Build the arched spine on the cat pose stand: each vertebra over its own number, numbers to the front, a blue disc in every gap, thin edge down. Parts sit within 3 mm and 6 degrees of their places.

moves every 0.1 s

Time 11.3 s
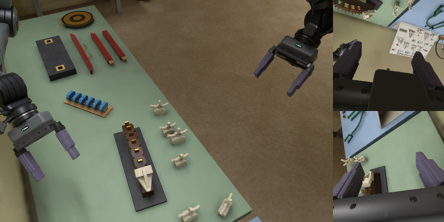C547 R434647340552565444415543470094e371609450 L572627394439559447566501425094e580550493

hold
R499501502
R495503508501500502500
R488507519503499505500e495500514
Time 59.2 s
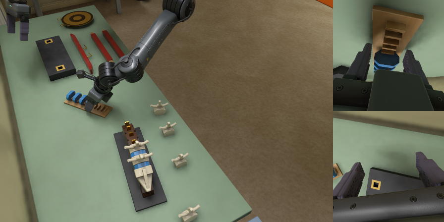C547 R348655502478591465425507566094e411601586 L425700449454586521458500409060e511613484

hold
hold
hold
hold
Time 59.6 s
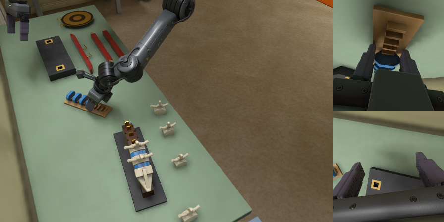C547 R348655502478591465425507566094e411601586 L425700449455587521458500409046e511613484

hold
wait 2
L500496500
L500491499
L501485499499501500500
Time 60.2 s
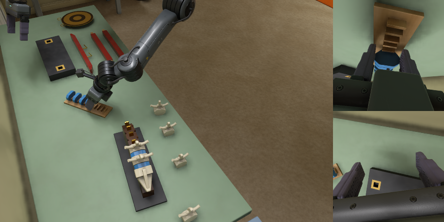C547 R348655502478591465425507566094e411601586 L425698449455587521458500409046e511612485

L502480498498502501500
L504479494495506501500
L506481491492511501500
L508484489488515502500
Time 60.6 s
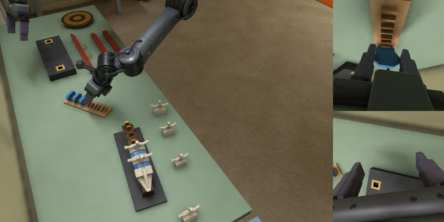C547 R348655502478591465425507566094e411601586 L427689446456588518449492414046e514612486

L508487487484518502500e524500485
L509488486481523501500e528499478
L510488484479527501500
L512489483479529500500
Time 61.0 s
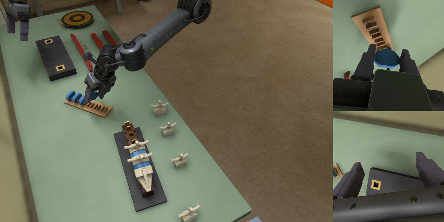C547 R348655502478591465425507566094e411601586 L431684441458590509428473437046e526612478

L513490482478530498500
L512490481478531497500
L513490482479532496500
L513490481480532495500
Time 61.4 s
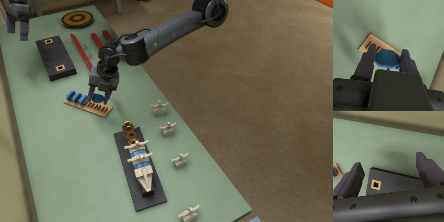C547 R348655502478591465425507566094e411601586 L437679432463593495407463496046e537608464

L513491481481532493500e516485463
L514492481481532492500
L514492481482532491500
L514493482483533489500
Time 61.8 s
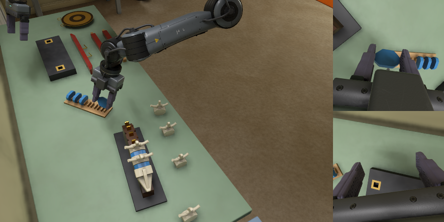C547 R348655502478591465425507566094e411601586 L443675423469594485416481550046e543601448

L514493481484533488500
L515493480486533487500
L515493481487533486500
L514493481488533485500
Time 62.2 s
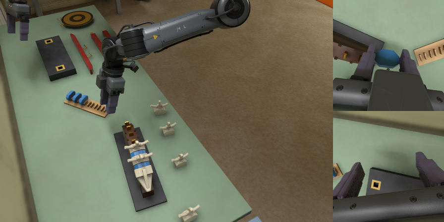C547 R348655502478591465425507566094e411601586 L450672415478595476451510587046e544594436

L514494481489533485500
L515494481490533484500e496484476
L515495481491533483500
L515495480492533482500
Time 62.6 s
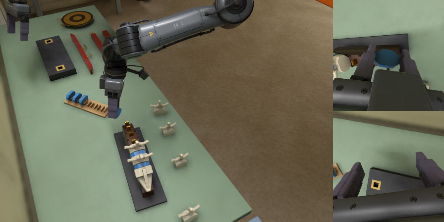C547 R348655502478591465425507566094e411601586 L456669406488595470505531595046e543587426

L515495481494533481500
L515496481495533480500
L515497481496533480500
L515497482498531481500
